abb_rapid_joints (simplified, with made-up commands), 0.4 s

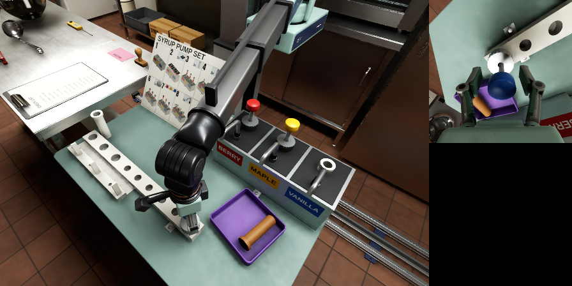R joints 74 85 231 234 0 -85 -134, 297 -886 76, 0 0 -100, -86 50 0, 64. Torso joints 705. Base. Camera 497 -1040 634, -42 52 -75, 76 65 2
MoveAbsJ [74.4,84.9,230.6,233.5,-0.2,-84.9,-134.3], v10, fine, tool0;
g_MoveTo 64.3;
Set_torso [704.6];
Set_base [0.0,0.0,0.0];

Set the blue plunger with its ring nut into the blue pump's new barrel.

MoveAbsJ [74.4,82.6,232.6,235.4,-0.1,-82.6,-134.2], v100, fine, tool0;
